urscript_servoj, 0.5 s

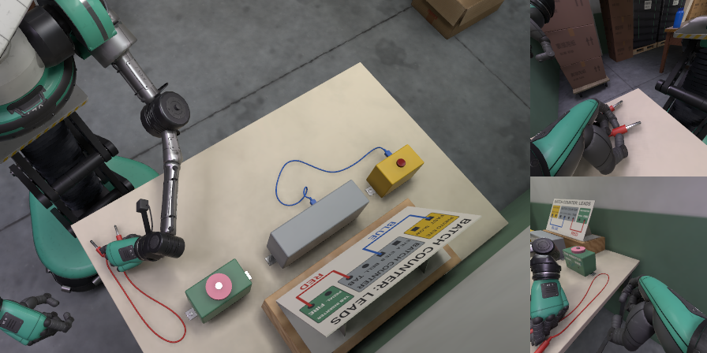R joints 103 90 -112 122 -93 23 -145, 474 -240 110, 7 55 -83, 99 5 12, 13, tips 17 27 106, 17 67 108, 6 43 74, -10 40 66, -21 39 60. L joints 62 6 -63 60 94 -96 -55, 402 -51 -4, -44 18 -88, 37 93 0, 1, tips 18 -35 105, 18 -58 107, 6 -44 69, -10 -40 61, -21 -40 55. Torso joints 242. Base. Camera 843 -117 1202, -23 35 -91, 73 68 8
servoj([1.8034, 1.5699, -1.9532, 2.1259, -1.6168, 0.4003, -2.5266]) # right
rq_move(220) # right
set_thumb([0.017, 0.027, 0.106]) # right
set_index([0.017, 0.067, 0.108]) # right
set_middle([0.006, 0.043, 0.074]) # right
set_ring([-0.010, 0.040, 0.066]) # right
set_little([-0.021, 0.039, 0.060]) # right
servoj([1.0834, 0.1016, -1.0951, 1.0446, 1.6387, -1.6733, -0.9513]) # left
rq_move(252) # left
set_thumb([0.018, -0.035, 0.105]) # left
set_index([0.018, -0.058, 0.107]) # left
set_middle([0.006, -0.044, 0.069]) # left
set_ring([-0.010, -0.040, 0.061]) # left
set_little([-0.021, -0.040, 0.055]) # left
set_torso([0.242])
set_base([0.000, 0.000, 0.0000])

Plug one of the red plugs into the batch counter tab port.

set_index([0.017, 0.066, 0.108]) # right
set_little([-0.021, 0.039, 0.059]) # right
servoj([1.1012, 0.1163, -1.0738, 1.0981, 1.6529, -1.7019, -0.8967]) # left
rq_move(255) # left
set_thumb([0.019, -0.038, 0.105]) # left
set_index([0.019, -0.054, 0.106]) # left
set_middle([0.006, -0.044, 0.065]) # left
set_ring([-0.010, -0.041, 0.058]) # left
set_little([-0.021, -0.041, 0.052]) # left
set_base([0.000, 0.000, -0.0002])
